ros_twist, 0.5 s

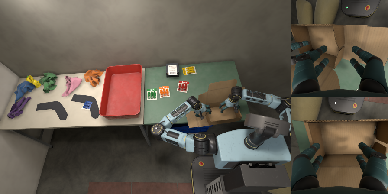R 424 -39 105, 0 0 -100, -12 99 0, 92, tips 18 -54 131, 19 54 132, -19 54 131, -19 -54 131. L 398 138 100, 5 -45 -89, -12 89 -45, 58, tips 18 37 131, 19 -37 131, -19 -36 131, -19 37 131. Base. Camera -194 391 1390, 50 14 -85, 2 -99 -15

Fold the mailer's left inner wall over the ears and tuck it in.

right_twist: {linear: {x: -0.001, y: -0.001, z: -0.104}, angular: {x: 0.00, y: 0.00, z: 0.00}}
right_gripper: {position: 0.093}
right_thumb: {thumb_x: 0.000, thumb_y: 0.000, thumb_z: 0.000}
right_index: {index_x: 0.000, index_y: 0.000, index_z: 0.000}
right_middle: {middle_x: 0.000, middle_y: 0.000, middle_z: 0.000}
right_ring: {ring_x: 0.000, ring_y: 0.000, ring_z: 0.000}
left_twist: {linear: {x: -0.036, y: 0.038, z: 0.009}, angular: {x: -0.71, y: -0.10, z: -0.01}}
left_gripper: {position: 0.058}
left_thumb: {thumb_x: 0.000, thumb_y: 0.000, thumb_z: 0.000}
left_index: {index_x: 0.000, index_y: 0.000, index_z: 0.000}
left_middle: {middle_x: 0.000, middle_y: 0.000, middle_z: 0.000}
left_ring: {ring_x: 0.000, ring_y: 0.000, ring_z: 0.000}
cmd_vel: {linear: {x: 0.000, y: 0.000}, angular: {z: 0.000}}
